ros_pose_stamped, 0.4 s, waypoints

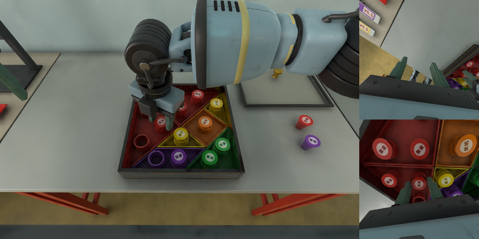R 467 50 48, 0 1 -100, -50 -87 -1, 42. L 429 342 177, 0 -1 -100, 42 -91 1, 60. Base. Head 0 55. Camera 211 0 419, 58 0 -82, 0 -100 0
right_pose: {position: {x: 0.4675, y: 0.0498, z: 0.0479}, orientation: {x: -0.966, y: 0.257, z: 0.000, w: 0.003}}
right_gripper: {position: 0.0419}
left_pose: {position: {x: 0.4293, y: 0.3417, z: 0.1775}, orientation: {x: 0.977, y: 0.213, z: -0.002, w: 0.003}}
left_gripper: {position: 0.0601}
base: {forward: 0.0000, left: 0.0000, turn_left: 0.000}
head: {pan: 0.002, tilt: 0.958}

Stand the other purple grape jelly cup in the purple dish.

right_pose: {position: {x: 0.4664, y: 0.0458, z: 0.0633}, orientation: {x: -0.966, y: 0.258, z: 0.000, w: 0.003}}
right_gripper: {position: 0.0493}
head: {pan: 0.000, tilt: 0.956}
